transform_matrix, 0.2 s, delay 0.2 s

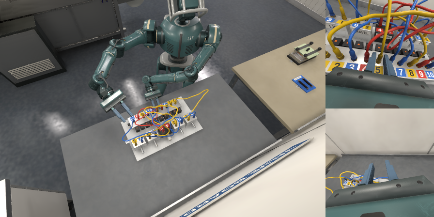R 730 -222 1267, 57 71 -40, 78 -62 0, 32. L 488 -115 950, 78 41 -47, 47 -88 0, 21. Base. Camera 1060 -34 1955, -50 -4 -87, -10 100 1
right matrix: 0.251 0.781 0.572 0.730 0.315 -0.625 0.715 -0.222 0.915 0.000 -0.403 1.267; gripper: 0.032
left matrix: 0.415 0.466 0.782 0.488 0.217 -0.885 0.413 -0.115 0.884 -0.002 -0.468 0.950; gripper: 0.021
base: 0.000 0.000 0.000

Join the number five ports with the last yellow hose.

right matrix: 0.251 0.781 0.572 0.730 0.315 -0.625 0.714 -0.222 0.915 0.001 -0.403 1.266
left matrix: 0.450 0.467 0.762 0.468 0.242 -0.884 0.399 -0.125 0.860 0.004 -0.511 0.981; gripper: 0.023
